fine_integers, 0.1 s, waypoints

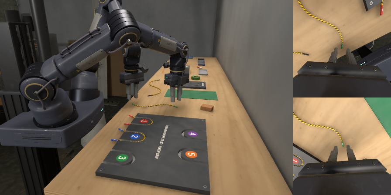R 539 54 904, -1 0 -100, 77 64 -1, 28. L 332 76 904, 0 -1 -100, -70 -71 1, 28. Base. Camera 489 -828 1215, -9 94 -33, 100 9 -1
53911,5427,90424,-13333,-28339,147,2798,33171,7624,90393,28955,-11895,12,2773,0,0,0

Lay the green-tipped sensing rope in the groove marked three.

53987,5534,90344,-12062,-29004,-63,2798,33177,7666,90297,28964,-11818,-5,2773,-9,-45,7
